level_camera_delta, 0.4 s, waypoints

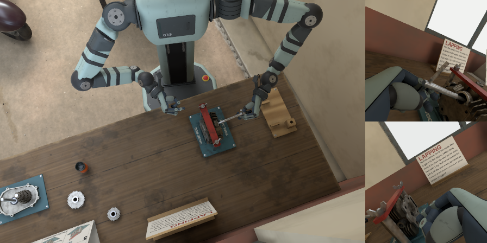R -28 1234 456, 97 17 -16, -16 1 -99, 0, tips 17 37 67, 15 40 104, 5 37 62, -8 34 55. L 203 1228 417, -90 30 -30, -31 2 95, 0, tips 12 -52 97, 19 -37 103, 4 -26 96, -9 -37 47. Base. Camera 1335, -2 95 31, 100 2 0

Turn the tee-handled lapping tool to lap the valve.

R502500500t500500500i500499500m500500500r500500500 L500498493456512486500t506479483i495516490m500503498r500500500 B500500501
